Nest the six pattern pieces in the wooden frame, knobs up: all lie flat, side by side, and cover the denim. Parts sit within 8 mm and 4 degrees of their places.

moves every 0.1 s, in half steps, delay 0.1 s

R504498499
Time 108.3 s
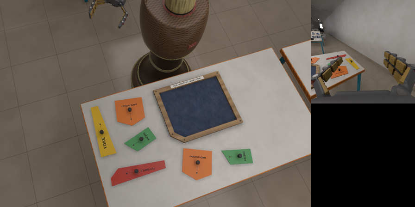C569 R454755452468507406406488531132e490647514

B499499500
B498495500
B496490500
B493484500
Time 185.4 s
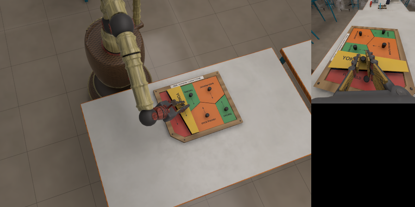C569 R553818373567560544555501416018e475738435

Re508472476
hold
Re508476480
hold
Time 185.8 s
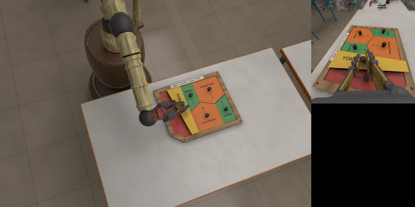C569 R553819373567560544554501416018e475738434

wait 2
R499502504500498500500
R500508506
R501508508
R500506506
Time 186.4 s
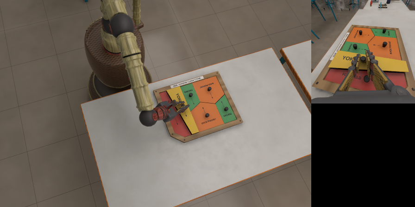C569 R553820373566560544555501417018e475738434

R498508505500498500500
R497510503
R498510501
R500508500
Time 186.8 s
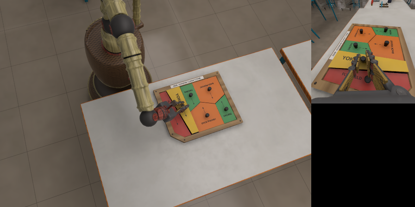C569 R553822374566560545556501417018e476739434

R499504503
R499502503
R498500501
R498500501
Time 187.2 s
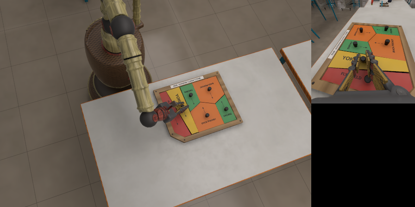C569 R553824374566560545556501417018e476740433

hold
hold
R499498503500500500518
hold
hold
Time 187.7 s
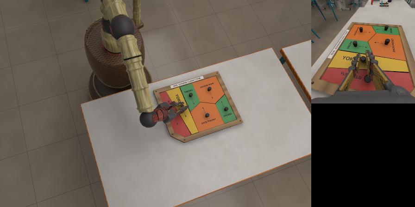C569 R553825374566560545556501417018e476740433

hold
hold
hold
hold
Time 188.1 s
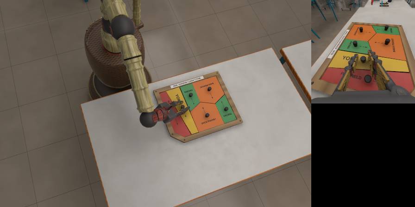C569 R553825374566560545556501417036e476740433

hold
R498482501500500500506
R498464501
R498438501
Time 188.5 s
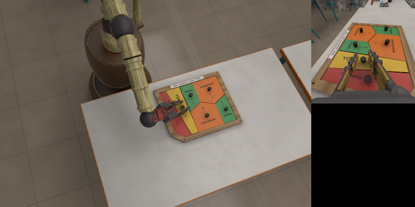C569 R553823374566560545556501417036e476739433

R494422500500500500540
R487408492500500500540
R476408485500500500538
R465422479
